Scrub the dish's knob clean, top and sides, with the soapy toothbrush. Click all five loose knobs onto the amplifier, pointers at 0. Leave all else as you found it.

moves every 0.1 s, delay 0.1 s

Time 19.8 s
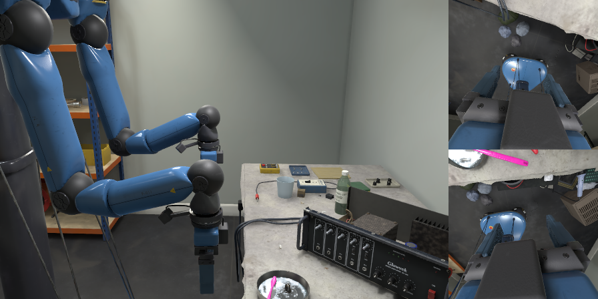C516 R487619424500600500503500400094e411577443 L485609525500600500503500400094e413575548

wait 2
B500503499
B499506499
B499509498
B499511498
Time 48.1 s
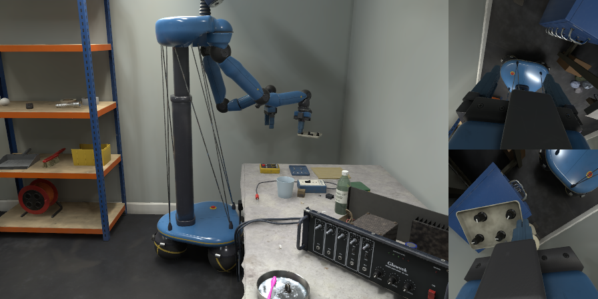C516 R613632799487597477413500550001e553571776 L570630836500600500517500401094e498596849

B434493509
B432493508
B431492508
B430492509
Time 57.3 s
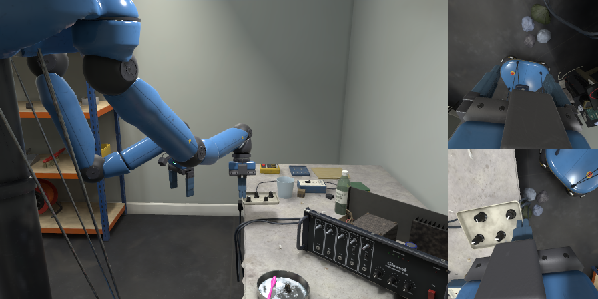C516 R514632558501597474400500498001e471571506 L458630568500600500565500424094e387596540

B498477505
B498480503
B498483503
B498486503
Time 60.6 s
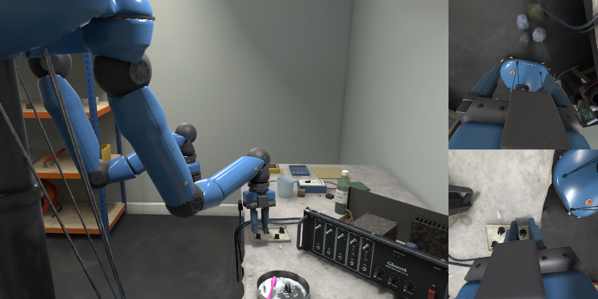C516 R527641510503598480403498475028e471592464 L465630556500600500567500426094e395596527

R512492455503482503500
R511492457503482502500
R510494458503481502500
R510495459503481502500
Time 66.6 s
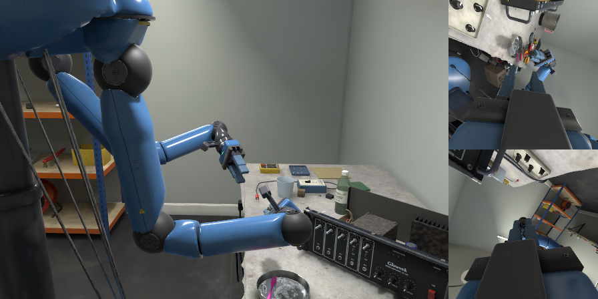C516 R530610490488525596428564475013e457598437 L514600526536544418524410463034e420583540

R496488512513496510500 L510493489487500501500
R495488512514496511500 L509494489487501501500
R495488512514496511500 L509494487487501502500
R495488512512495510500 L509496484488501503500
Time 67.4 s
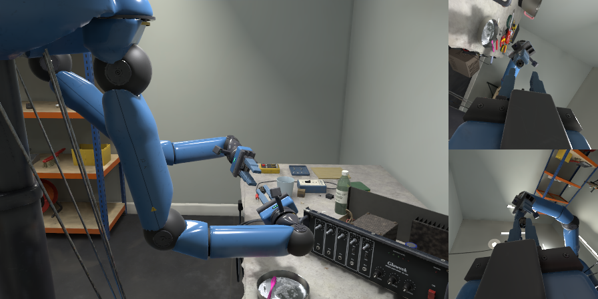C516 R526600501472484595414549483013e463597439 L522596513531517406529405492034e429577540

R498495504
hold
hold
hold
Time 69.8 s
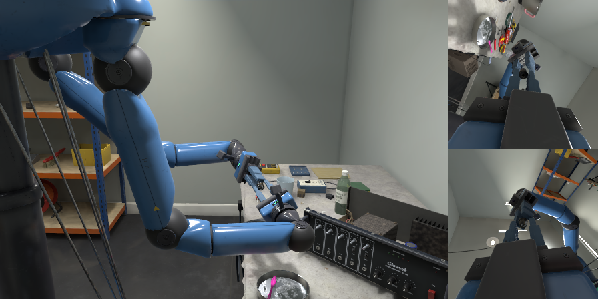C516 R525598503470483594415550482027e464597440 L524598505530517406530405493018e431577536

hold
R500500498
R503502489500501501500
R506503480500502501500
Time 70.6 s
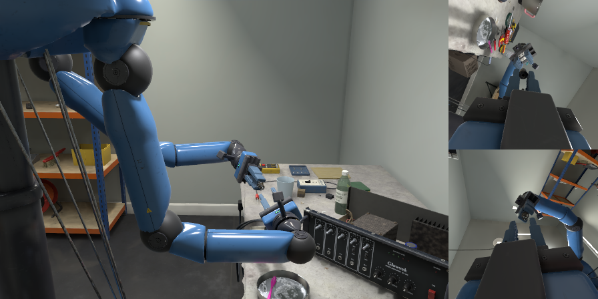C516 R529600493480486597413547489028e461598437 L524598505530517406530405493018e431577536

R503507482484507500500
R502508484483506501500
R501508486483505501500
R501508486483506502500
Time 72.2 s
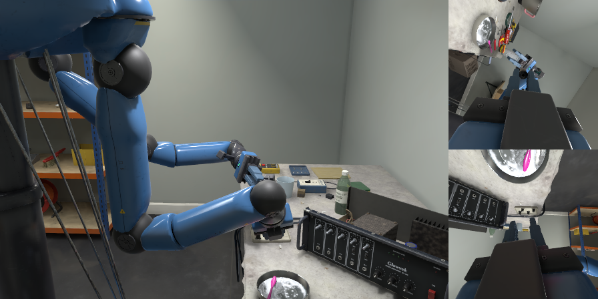C516 R530615464516572567402522500028e446599438 L524598505530517406530405493018e431577536

R497510486487510506500
R496510486487511506500
R496511486487511506500
R496511487487510506500
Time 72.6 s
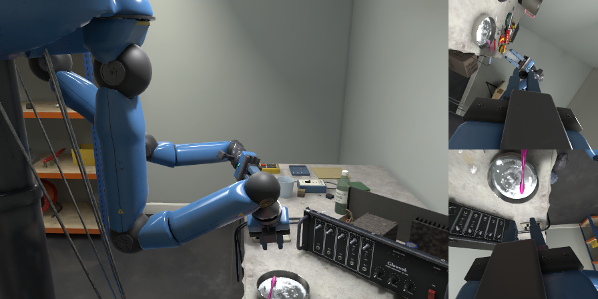C516 R528620457519586548402514513028e444599438 L524598505530517406530405493018e431577536

R496511487486510506500
R496512488486510506500
R496514489486510506500
R496516489487509507500
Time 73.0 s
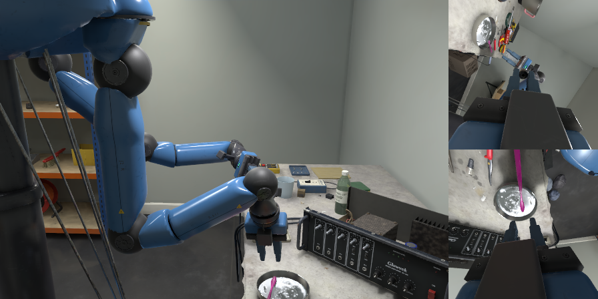C516 R526626451516596523404509528028e443599438 L524598505530517406530405493018e431577536

R496519491489507508500
R496522493491505509500
R497519496495503507500
R499512499499501504500
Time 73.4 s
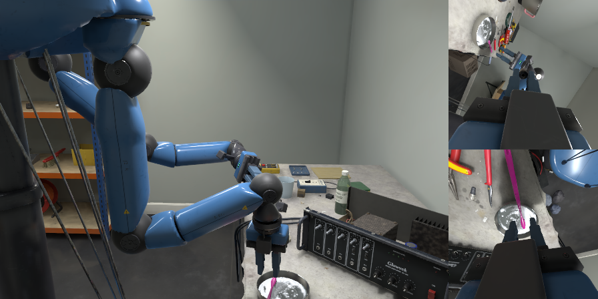C516 R525635447505600507407502536028e445599438 L524598505530517406530405493018e431577536

R500505500500500502500
hold
hold
R502509499500498500494
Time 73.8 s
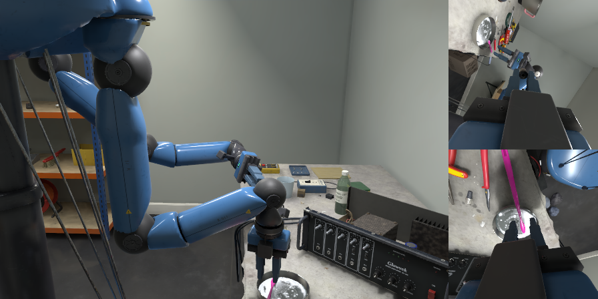C516 R525637447502600506407500536028e446599438 L524598505530517406530405493018e431577536

R505518498
R504521498500499500500
R502519500
R500515501500499500500
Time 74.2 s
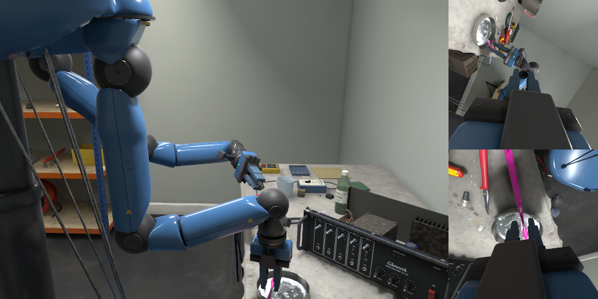C516 R526645447502600506406500534022e446599438 L524598505530517406530405493018e431577536

R500510501
R500505500
hold
hold
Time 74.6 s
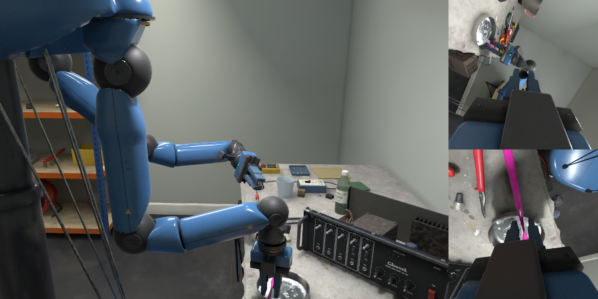C516 R526648447502600506406500534022e446599438 L524598505530517406530405493018e431577536

R500499500500500500478
hold
hold
hold
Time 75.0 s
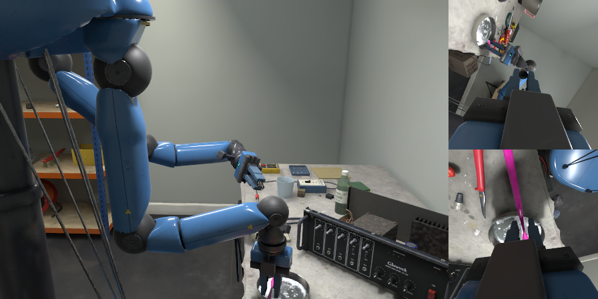C516 R526648447502600506406500534022e446599438 L524598505530517406530405493018e431577536

hold
hold
hold
hold
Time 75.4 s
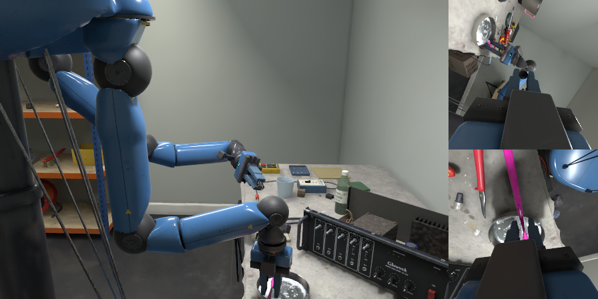C516 R526648447502600506406500534022e446599438 L524598505530517406530405493018e431577536

hold
hold
R499498500
R500488500
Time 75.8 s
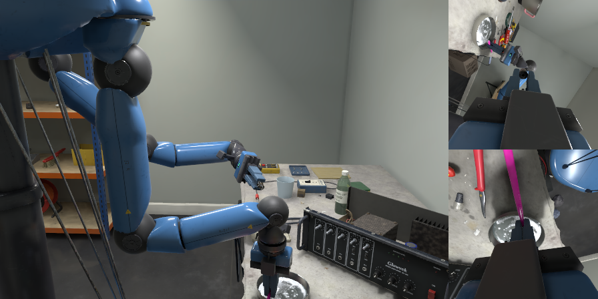C516 R526648447502600506406500534006e446599438 L524598505530517406530405493018e431577536

R500477500500500498500
R502475500501500493500
R503477501501499488500
R504475503503496487500
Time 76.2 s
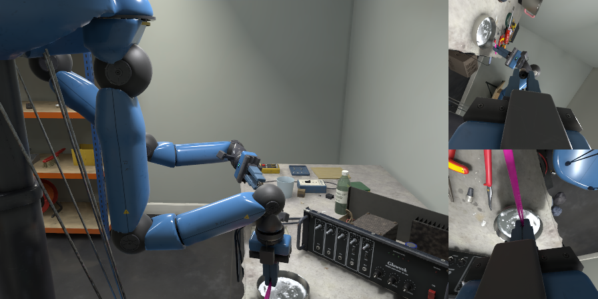C516 R527639447509599507406506533005e445599438 L524598505530517406530405493018e431577536

R505474505506491488500
R506479507508488490500
R506485508509486492500
R505488509508485493500
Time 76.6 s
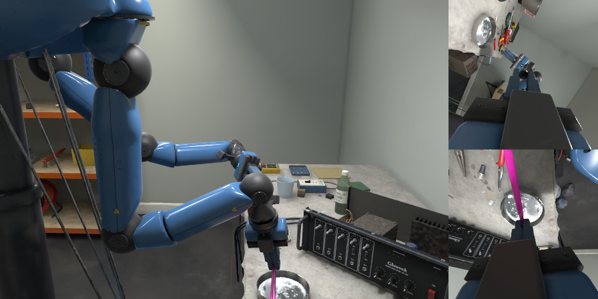C516 R529629450524595519404520521005e439599438 L524598505530517406530405493018e431577536

R505489510508485493500
R505489510508486492500
R505489510508486492500
R505490510507485491500
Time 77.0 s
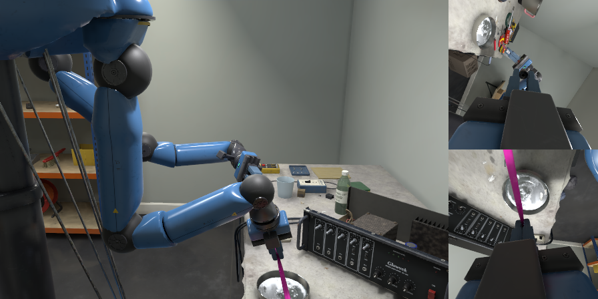C516 R531624454528589537404529502005e440599438 L524598505530517406530405493018e431577536

R506490511507485491500
R506490512507486491500
R505491512507486490500
R505491512507486490500
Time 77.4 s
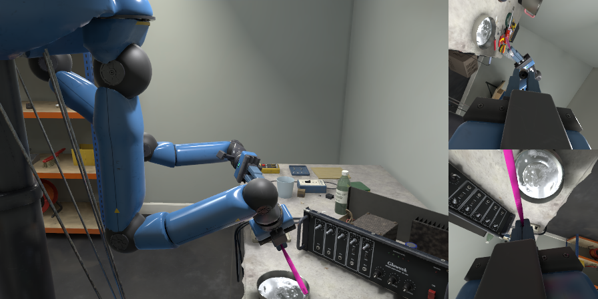C516 R534620458530581551410541487005e441599438 L524598505530517406530405493018e431577536

R505490512507487490500
R505491512508487490500
R505491512508487490500
R505491513508487489500
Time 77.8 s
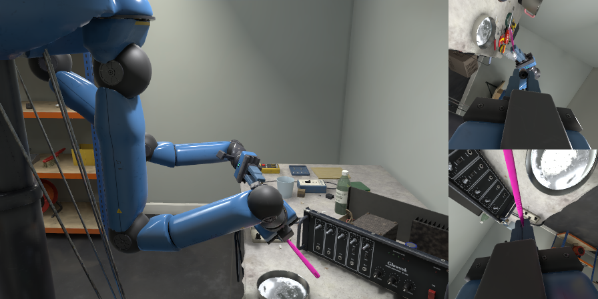C516 R536616464529570566422557475005e443599438 L524598505530517406530405493018e431577536

R505491514508488489500
R505491513508488489500
R504491513509488489500
R504492514509489489500
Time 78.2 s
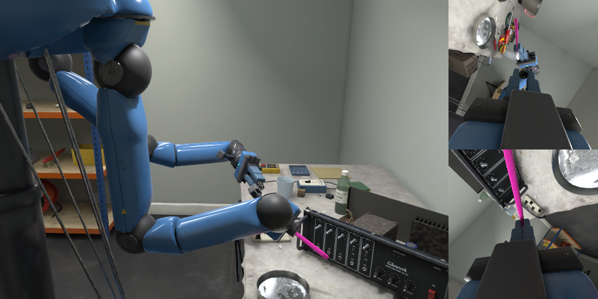C516 R538613470526556579438572469005e447599438 L524598505530517406530405493018e431577536

R504492514510490489500
R504491514510490488500
R503491514510490488500
R503491514511491489500
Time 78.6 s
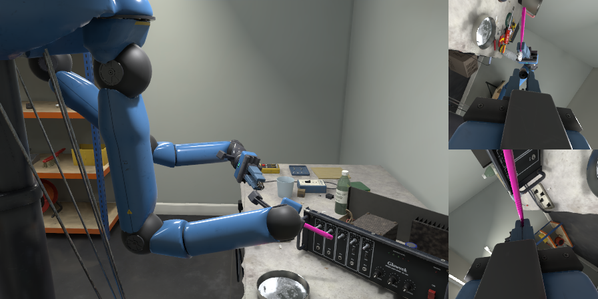C516 R540609476520539590457586472005e450599437 L524598505530517406530405493018e431577536

R503491514512492489500
R502492514512492488500
R502492514513493488500
R502491514513494489500
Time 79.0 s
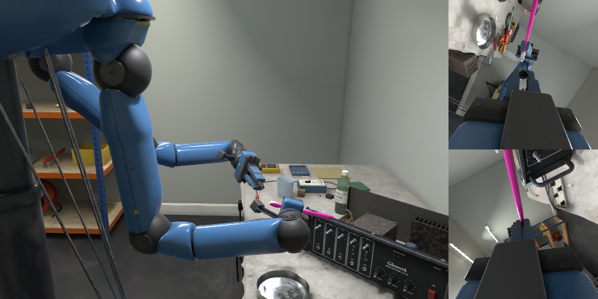C516 R541605483512519597476596484005e455599437 L524598505530517406530405493018e431577536

R501492515513495489500
R501492516514496489500
R500491517514496490500
R497491520513495491500
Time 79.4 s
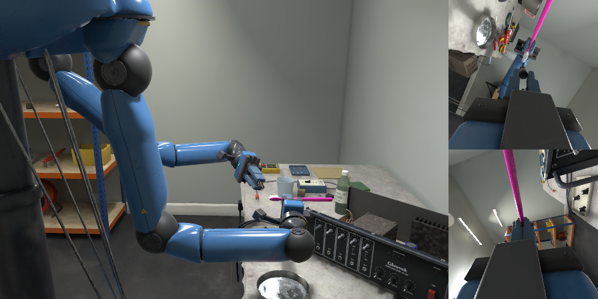C516 R542602489506497600493600504005e459598437 L524598505530517406530405493018e431577536

R496492523510495492500
R495494520506495496500
R495497513502496499500
R497498506
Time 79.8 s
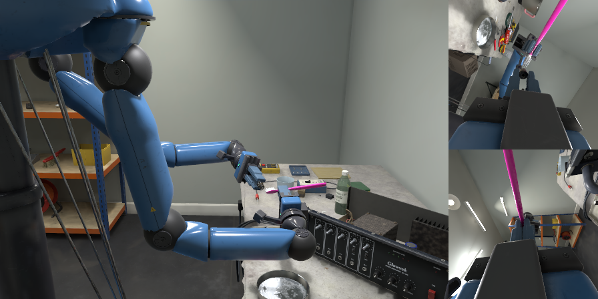C516 R540598499496481598503598519005e463597438 L524598505530517406530405493018e431577536

hold
hold
hold
R500500500
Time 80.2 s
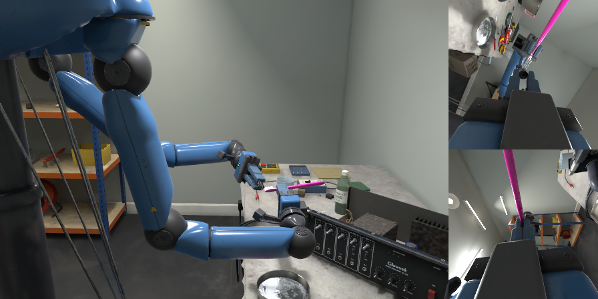C516 R539598500495481598503598519005e463597439 L524598505530517406530405493018e431577536

R499500501
R493500503
R486499504 L500500500501500499500
R483499503 L499499500503501492500
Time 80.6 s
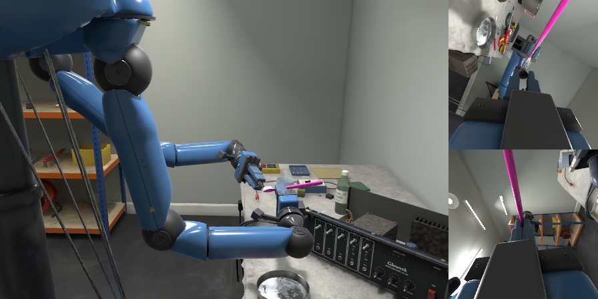C516 R538598501495481598503598519005e462598439 L524598505530517406530405493018e431577536

R486499502 L499499500504503486500
R502499504 L500500499505503483500
R515499505 L501500499505503482500
R503499502 L500501498505504482500
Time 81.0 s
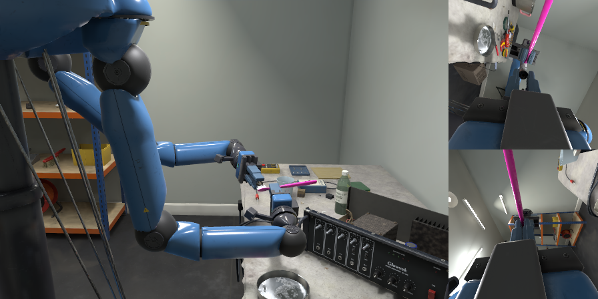C516 R534598502495481598503598519006e458598439 L524597506530517406512402486018e431577536

R486501498 L500500498506504482500
R496499500 L499499498506503482500
R512497504 L499499498505503482500
R503499502 L500500499505503483500
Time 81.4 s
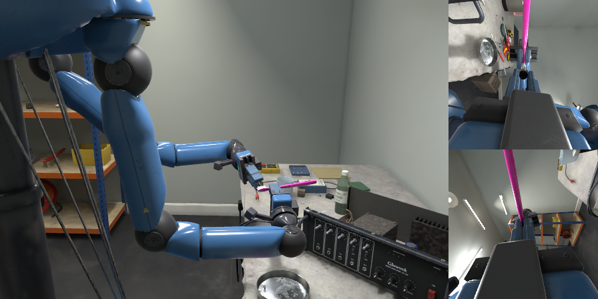C516 R535597502495481598503598519006e458598439 L524597506530517406481405476018e431577536

R488502498 L501501499505504483500
R498500500 L500500499505504482500
R513498504 L499499499506503482500
R503499502 L499500499506503483500
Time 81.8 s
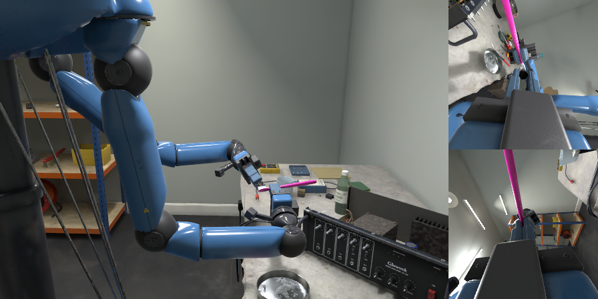C516 R534598502496481598502598519006e458598439 L524597506530517406459414472018e431576536

R486501498 L500501499505503483500
R497500500 L501500499505503483500
R513498503 L500499499505503482500
R503498501 L500500499505503482500
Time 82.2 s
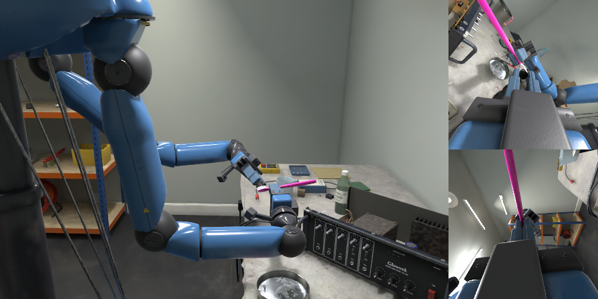C516 R535598502495481598503598519006e458598439 L524597506530517406434433467018e431577536

R487501498 L500501499506503483500
R497500500 L500500499506503483500
R513498504 L499499499505503483500
R503499502 L500500499505504483500
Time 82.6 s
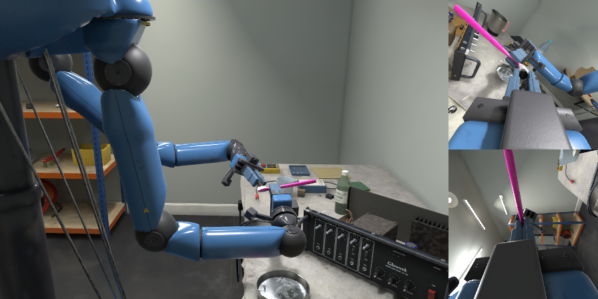C516 R535598502495481598503598519006e458598439 L524597506530517406417456465018e431577536

R486501498 L501501499505504483500
R496500500 L500500499505503483500
R513498503 L499499499506503482500
R503498501 L500500499506503482500
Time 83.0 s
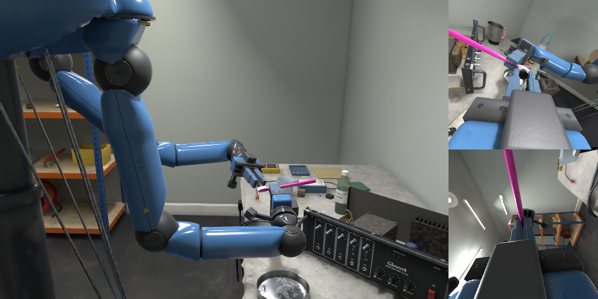C516 R535598502495481598503598519006e458598439 L524598506530517406407482467018e431576536

R486501498 L501500500505503483500
R496500500 L500500500505503483500
R513498503 L499499499505503483500
R503499501 L500500499505503483500
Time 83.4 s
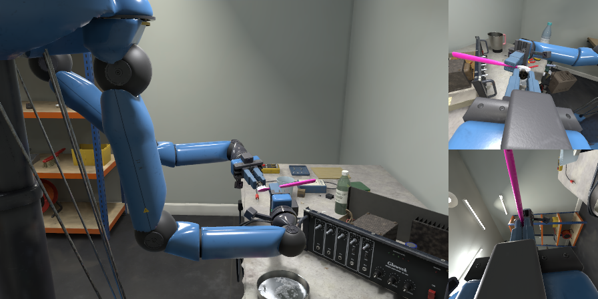C516 R535598502495481598503598519006e458598439 L524598506530517406405511472018e431577536

R486501497 L501500500505503483500
R496500500 L500499500505503482500
R513498504 L499499499506503482500
R503499501 L500500499506503483500
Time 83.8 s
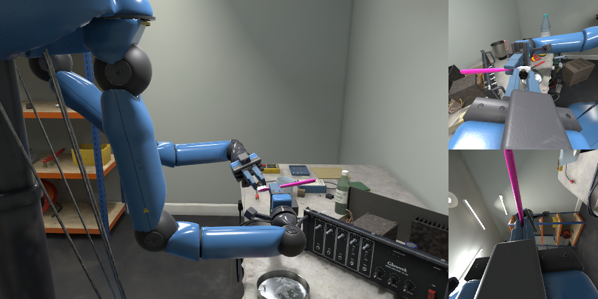C516 R535598502495481598503598519006e458598439 L524597506530517406410538478018e431577536

R486502497 L501501499505503483500
R496500499 L500500499505503483500
R513497503 L499499499505503483500
R503499501 L500500500505503483500
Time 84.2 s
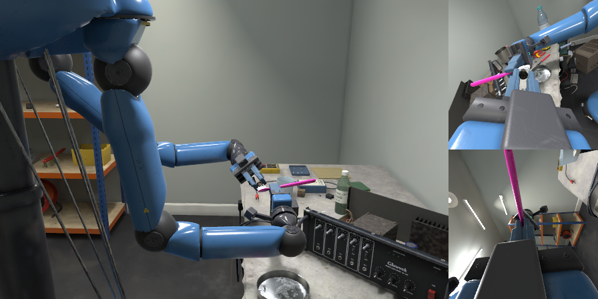C516 R535597502495481598503598519006e458598439 L524597505530518406423562487018e431577536

R486502498 L501500500505503483500
R496500500 L500499500505503483500
R512498503 L499499499505503483500
R502499501 L500500499506503482500
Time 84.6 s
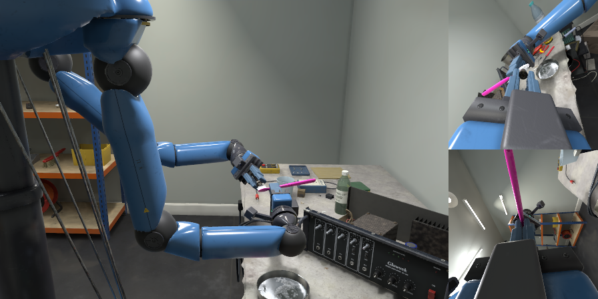C516 R535597502495481598503598519006e458598439 L524597506530517406441581496018e431577536

R486502497 L501501500506504483500
R495500499 L500500500505504483500
R512498503 L499498500504503484500
L500499500503501490500
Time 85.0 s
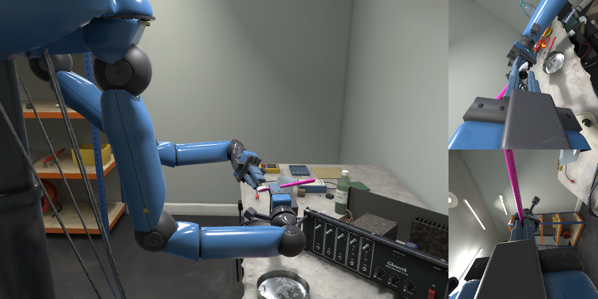C516 R535598502495481598503598519006e457598439 L524598506530518406465593506018e431576536

R501500500
R497500499 L500500500
hold
hold
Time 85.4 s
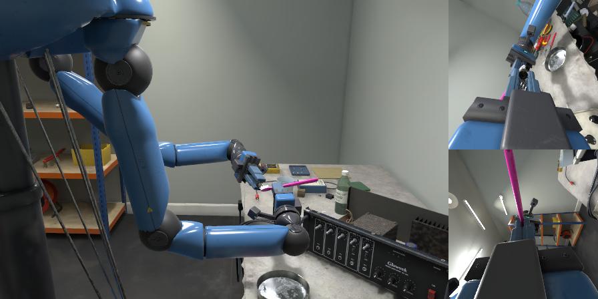C516 R536598503495481598502598519006e460598439 L524598506530518406470595508018e431577536

hold
R499500497498504499500
R499500495495508499500
R498499494491510499500
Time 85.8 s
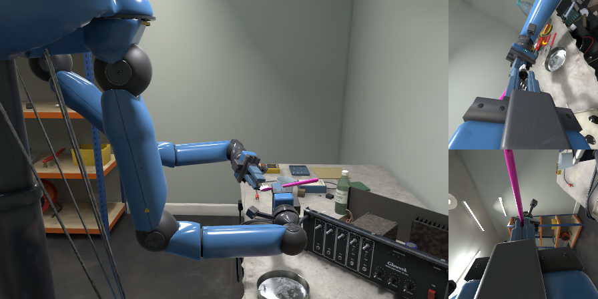C516 R536598502499483599504598517006e458598439 L524598506530518406470595508018e431577536

R498498494488510498500
R498497494486510497500
R499496495485509497500
R499496496484508497500
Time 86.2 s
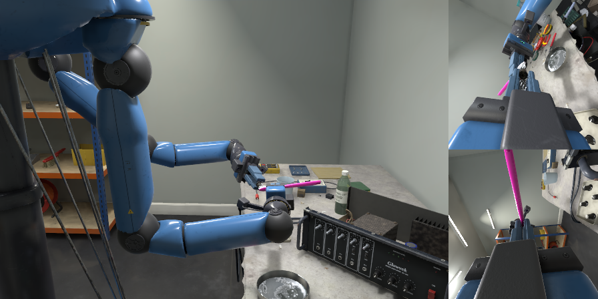C516 R535597499514502599509600497006e448599438 L524597506530518406470595508018e431577536

R499496497484508497500
R498496497484508497500
R497496498484508497500
R497496499484508497500
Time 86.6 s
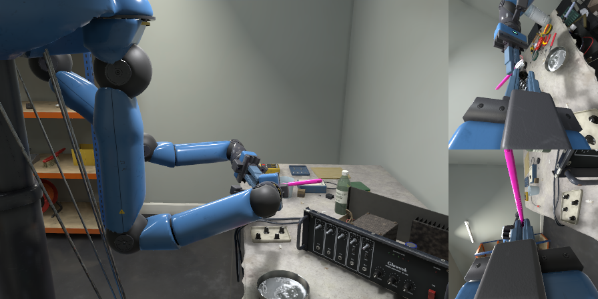C516 R535595498527525593512595471006e442599437 L524598506530518406470595508018e431577536

R498496499484509497500
R498496499484509498500
R498496499484508498500
R498496500484508497500
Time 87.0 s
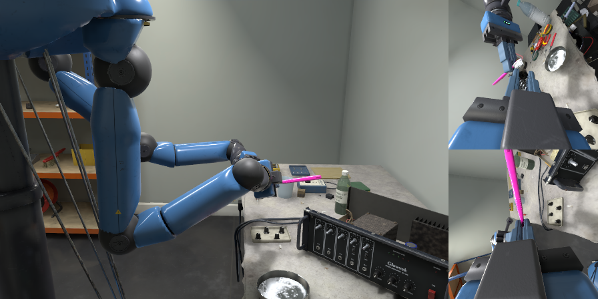C516 R534593497540545580510584447006e438599436 L524598506530518406470595508018e431577536

R498496501484508497500
R498497501484508498500
R498497501483509498500
R498497501483509497500
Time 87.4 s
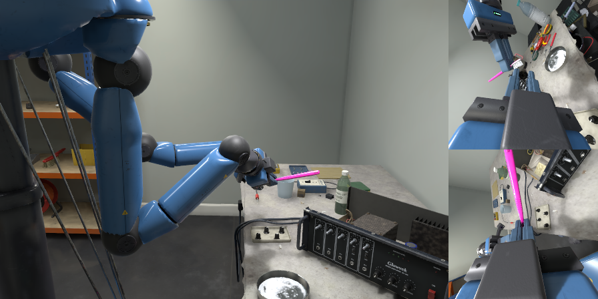C516 R533592498551561561505568427006e440599435 L524598506530518406470595508018e431577536

R498497502484509497500
R499498502484509498500
R499498502484508498500
R499498502487507498500
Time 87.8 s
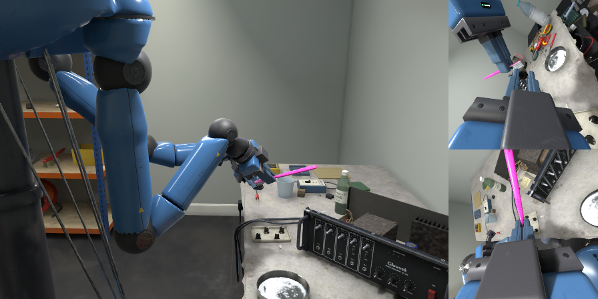C516 R532591499561570536497548412006e446599438 L524598506530518406470595508018e431577536

R499499501490506498500
R500502501494503499500
R500504500 L499500499499500503500
R496506499501501498500 L500500499494497519500
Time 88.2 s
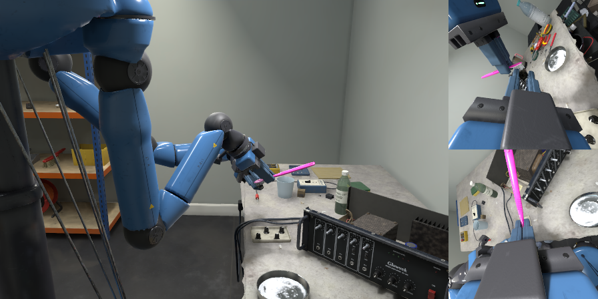C516 R532591500565573523492537407006e450599442 L524598506530518406469595508018e431577536

R493505498501501496500 L500499500489493536500
R502496500501501495500 L500499500487492543500
R511490502502501495500 L499499500487492544500
R501499500502501495500 L500500500487492544500
